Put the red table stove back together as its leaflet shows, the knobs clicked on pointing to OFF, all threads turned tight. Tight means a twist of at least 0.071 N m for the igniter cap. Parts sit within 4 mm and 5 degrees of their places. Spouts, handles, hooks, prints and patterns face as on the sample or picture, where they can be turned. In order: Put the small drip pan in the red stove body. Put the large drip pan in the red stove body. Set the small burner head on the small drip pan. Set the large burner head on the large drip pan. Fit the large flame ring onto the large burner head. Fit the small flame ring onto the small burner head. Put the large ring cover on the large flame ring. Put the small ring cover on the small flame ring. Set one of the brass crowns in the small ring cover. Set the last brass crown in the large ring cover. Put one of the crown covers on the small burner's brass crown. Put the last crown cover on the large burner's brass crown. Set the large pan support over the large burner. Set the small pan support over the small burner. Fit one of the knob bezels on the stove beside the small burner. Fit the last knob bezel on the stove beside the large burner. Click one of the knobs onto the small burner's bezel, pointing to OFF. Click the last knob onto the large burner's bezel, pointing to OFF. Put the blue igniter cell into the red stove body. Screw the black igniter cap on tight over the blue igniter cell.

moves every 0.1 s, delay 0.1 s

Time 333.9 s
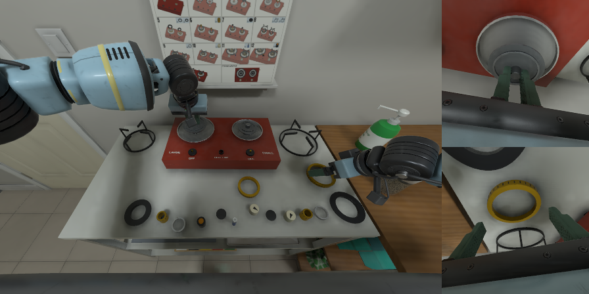C549 R589610321489590542403500474107e643537242 L473591360499594534400500498016e414528295 E500550

L500505500
L500505500
L500505500
L500504500
L500503500
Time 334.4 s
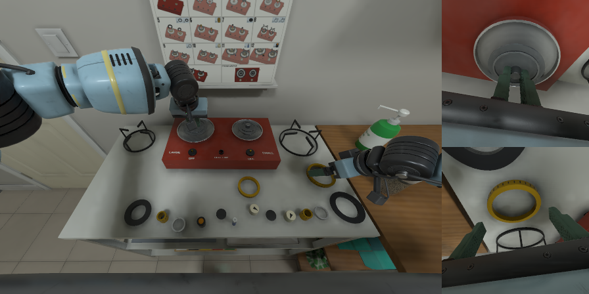C549 R589610321489590542403500474107e643537242 L473594360499594534400500498016e414529295 E500550

hold
hold
L500500500
hold
hold
hold
L500499500
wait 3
R499504500 L500500500500500500510
R499508500 L500500500500500500508
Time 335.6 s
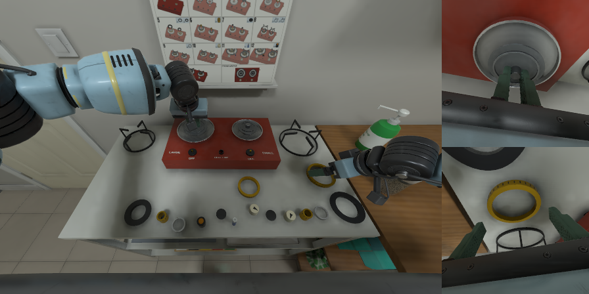C549 R589610321489590542403500474107e643537242 L473594360499594534400500499016e414529295 E500550

R499511500
R499511500 L500499500
R499510499 L500495500
R500508499 L500491499
R500506500 L500488499
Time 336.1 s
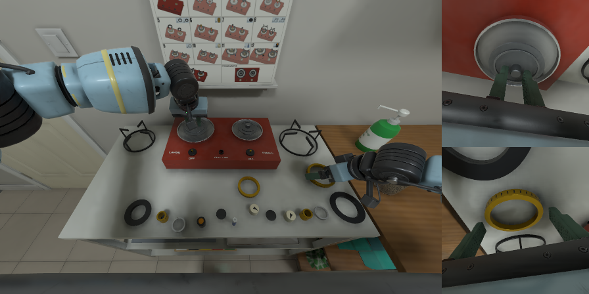C549 R589615320489590542403500474107e642538244 L473592360499594534400500499024e414529295 E500550

R500504500 L500488500
L500492501
hold
L500500500500500499500
hold
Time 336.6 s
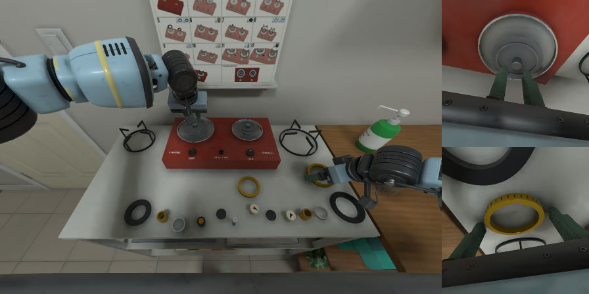C549 R589617320489590542403500474107e642539244 L473588360499594534400500499024e414527294 E500550

hold
R500500500500500500479 L501501494500501500540
L501502487501502500540
L501503480501503500540
L502504473501504500540e487495494
